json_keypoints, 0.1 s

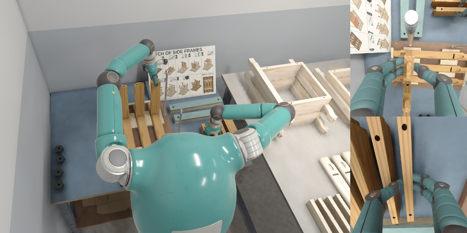R 332 -273 51, 1 0 -100, -1 100 0, 13, tips 0 -16 145, 12 14 146, -12 14 146. L 583 -24 292, 4 -20 -98, -100 0 -4, 13, tips 0 16 144, 12 -14 146, -12 -14 147. Base. Camera -523 226 1360, 62 -21 -76, -25 -97 7
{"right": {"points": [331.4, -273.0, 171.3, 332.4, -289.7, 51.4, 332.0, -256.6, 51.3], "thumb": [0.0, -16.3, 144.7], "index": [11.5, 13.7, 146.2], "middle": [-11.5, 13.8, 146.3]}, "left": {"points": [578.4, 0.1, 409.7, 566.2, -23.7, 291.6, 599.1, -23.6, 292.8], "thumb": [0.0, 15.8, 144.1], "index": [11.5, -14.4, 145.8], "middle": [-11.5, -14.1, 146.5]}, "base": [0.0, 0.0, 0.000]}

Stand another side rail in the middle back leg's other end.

{"right": {"points": [331.3, -272.9, 171.6, 332.2, -283.1, 51.6, 331.9, -263.1, 51.6], "thumb": [0.0, 5.8, 134.5], "index": [11.5, -3.4, 139.1], "middle": [-11.5, -3.2, 139.2]}, "left": {"points": [576.7, 1.4, 408.7, 570.9, -22.3, 290.8, 590.8, -22.3, 291.5], "thumb": [0.0, -4.3, 134.3], "index": [11.5, 2.6, 138.1], "middle": [-11.5, 4.0, 139.1]}, "base": [-0.1, 0.0, 0.000]}
